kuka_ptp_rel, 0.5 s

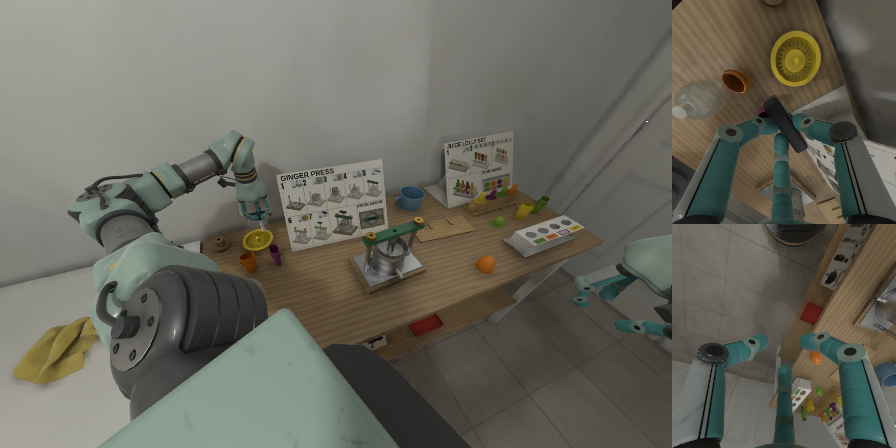R joints 93 26 -75 95 -137 131 142, 520 -102 349, 7 1 -100, 51 86 4, 42, tips 0 -29 147, 25 14 147, -24 15 146. L joints 124 106 -120 97 -139 112 22, 272 657 203, 4 8 -100, 41 91 9, 16, tips 0 19 147, 10 -10 145, -10 -10 145. Torso joints 504. Base. Head 48 43. Camera 81 64 694, 49 54 -69, 74 -67 0

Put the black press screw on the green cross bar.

R: PTP_REL {A1 0.02, A2 0.02, A3 0.03, A4 0.17, A5 -0.01, A6 0.05, A7 0.11}
R: GRIP(41.8)
L: PTP_REL {A1 -0.18, A2 -14.08, A3 -4.59, A4 7.80, A5 9.19, A6 -4.99, A7 24.05}
L: GRIP(0.9)
L: SET_index({index_x -2.1, index_y -0.9, index_z -0.2})
L: SET_middle({middle_x 1.1, middle_y -1.1, middle_z -0.2})
